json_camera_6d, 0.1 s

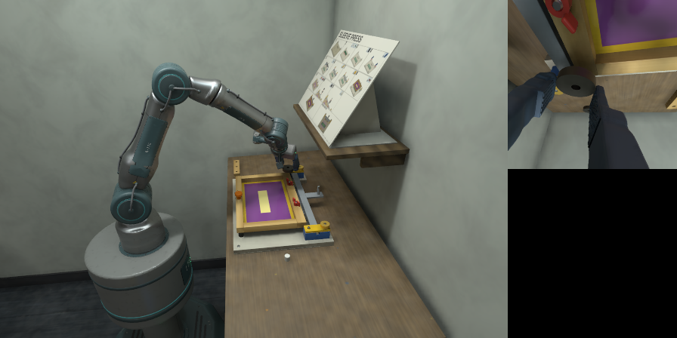R 123 -20 1249, 18 44 88, -93 -21 30, 46. Base. Camera 1491, -6 -88 -48
{"arm": {"position": [0.123, -0.020, 1.249], "rotation": [-0.316, 0.875, -0.367, -0.931, -0.211, 0.298], "gripper": 0.046}, "base": [0.000, 0.000, 0.000]}

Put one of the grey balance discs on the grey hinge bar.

{"arm": {"position": [0.164, -0.007, 1.201], "rotation": [-0.471, 0.835, -0.283, -0.826, -0.305, 0.474], "gripper": 0.039}, "base": [0.000, 0.000, 0.000]}
